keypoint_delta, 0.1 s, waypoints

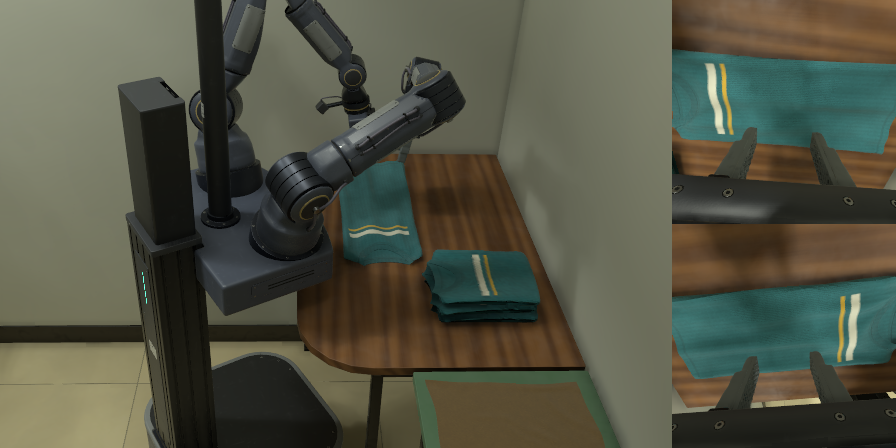R 201 984 1763, -18 98 0, 3 0 -100, 52. L 101 985 1760, 17 99 0, -3 1 100, 55. Base. Camera 1163, 2 57 82, 100 -3 0

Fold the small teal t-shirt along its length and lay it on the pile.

R500559498501500501501501501 L498559499501500500500501500 B500500500
